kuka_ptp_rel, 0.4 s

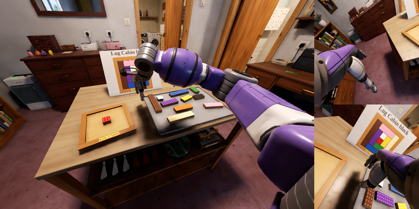R joints 115 52 -67 103 53 -87 61, 617 -245 94, 0 0 -100, 96 -26 0, 53, tips 15 12 124, 24 81 125, 6 81 125, -10 41 66. L joints 114 79 -36 115 85 -98 32, 462 353 246, 0 0 -100, -100 0 0, 96, tips 15 12 123, 21 -106 124, 4 -106 125, -12 -107 122. Torso joints 261. Base. Head -35 37. Camera 199 -50 376, 65 -46 -61, -58 -81 0

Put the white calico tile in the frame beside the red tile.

R: PTP_REL {A1 -2.56, A2 9.25, A3 0.83, A4 -6.61, A5 2.84, A6 9.08, A7 -10.18}
L: PTP_REL {A1 -0.13, A2 0.09, A3 -0.05, A4 0.05, A5 -0.01, A6 0.17, A7 0.00}
